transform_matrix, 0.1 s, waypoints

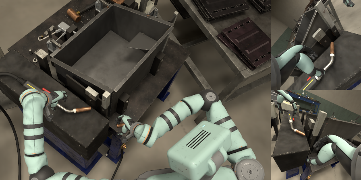R 398 197 889, -1 42 -91, 100 2 0, 36, tips 13 15 105, 18 63 105, 3 63 105. L 533 443 901, 0 0 -100, -71 70 0, 46, tips 12 -9 104, 17 -68 105, 4 -68 105. Camera 36 332 1982, 44 -19 -88, -16 -98 14
right matrix: -0.016 1.000 -0.010 0.398 0.906 0.018 0.423 0.197 0.424 -0.003 -0.906 0.889; gripper: 0.036; thumb: 0.013 0.015 0.105; index: 0.018 0.063 0.105; middle: 0.003 0.063 0.105
left matrix: -0.705 -0.709 0.004 0.533 -0.709 0.705 0.003 0.443 -0.005 -0.001 -1.000 0.901; gripper: 0.046; thumb: 0.012 -0.009 0.104; index: 0.017 -0.068 0.105; middle: 0.004 -0.068 0.105

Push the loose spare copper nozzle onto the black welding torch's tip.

right matrix: -0.019 1.000 -0.016 0.399 0.903 0.024 0.429 0.197 0.429 -0.006 -0.903 0.888; index: 0.018 0.064 0.106; middle: 0.003 0.064 0.106
left matrix: -0.705 -0.709 -0.001 0.521 -0.709 0.705 -0.003 0.443 0.003 -0.001 -1.000 0.924; thumb: 0.012 -0.008 0.104; index: 0.018 -0.068 0.105; middle: 0.003 -0.067 0.105
